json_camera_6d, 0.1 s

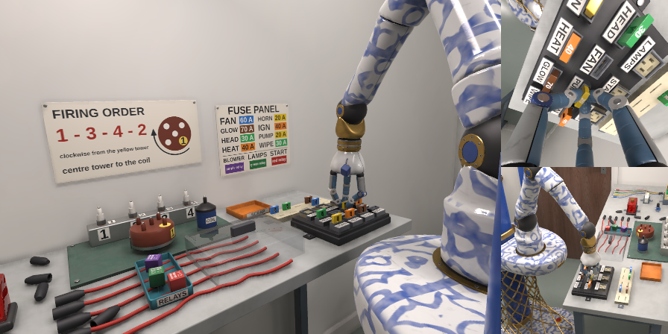R 260 100 780, 1 97 24, -62 -18 76, 0, tips 0 -11 143, 4 4 144, -5 4 143. Base. Camera 304, -6 -98 -17
{"arm": {"position": [0.260, 0.100, 0.780], "rotation": [-0.782, 0.159, -0.602, -0.623, -0.177, 0.762], "gripper": 0.000, "thumb": [0.000, -0.011, 0.143], "index": [0.004, 0.004, 0.144], "middle": [-0.005, 0.004, 0.143]}, "base": [0.000, 0.000, 0.000]}

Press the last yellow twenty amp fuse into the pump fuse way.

{"arm": {"position": [0.261, 0.108, 0.782], "rotation": [-0.784, 0.156, -0.600, -0.620, -0.176, 0.764], "gripper": 0.033, "thumb": [0.000, 0.007, 0.132], "index": [-0.020, -0.011, 0.124], "middle": [0.017, -0.010, 0.125]}, "base": [0.000, 0.000, 0.000]}
